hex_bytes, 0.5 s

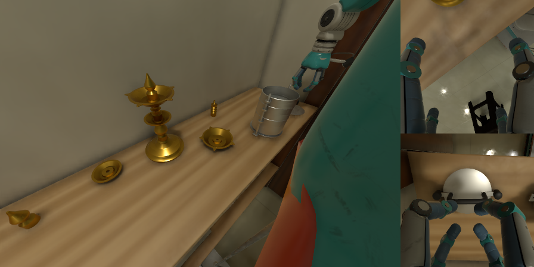R 418 216 537, 0 100 0, -100 0 3, 34, tips 0 -26 121, 21 0 121, 0 21 121, -22 0 121. L -386 155 -252, 1 100 0, 67 0 74, 126, tips 0 73 123, 73 0 123, 0 -73 123, -73 0 123. Base. Head -48 41. Camera 323, 0 66 75, 100 0 0

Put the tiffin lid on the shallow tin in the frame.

7E381A8F181D8007E3AAD80079E8288B08008388008A483875D800838800800800800800800000800800800800800800800800800800800800800800800800800
